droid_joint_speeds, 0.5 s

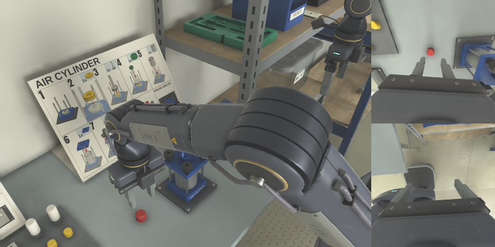R joints -33 -5 -20 111 -21 80 18, 329 -235 207, 0 0 -100, 0 -100 0, 110. L joints 14 32 7 82 -26 66 -7, 517 331 80, 0 0 -100, -16 -99 0, 40. Torso joints 424. Base. Camera 141 588 650, 53 -58 -62, -74 -67 -1

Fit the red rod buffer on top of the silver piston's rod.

[0.00, 0.00, 0.00, 0.00, 0.00, 0.00, 0.00, 0.00, 0.01, 0.06, -0.06, 0.03, 0.00, -0.11, 0.18, 0.63, 0.000, 0.000, 0.000, 0.000]
